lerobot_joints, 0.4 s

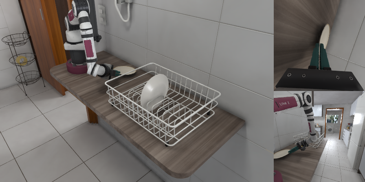R joints -29 58 110 26 79 -102, 122 257 912, -79 35 -51, -47 21 86, 3. Camera 1248 443 1523, -84 -6 -54, -6 100 -1
{"j1.pos": -28.7, "j2.pos": 58.0, "j3.pos": 110.3, "j4.pos": 25.8, "j5.pos": 79.0, "j6.pos": -102.2, "grip.pos": 4}

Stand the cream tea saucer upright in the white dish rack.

{"j1.pos": -30.1, "j2.pos": 42.3, "j3.pos": 113.5, "j4.pos": 20.5, "j5.pos": 81.6, "j6.pos": -100.4, "grip.pos": 0}
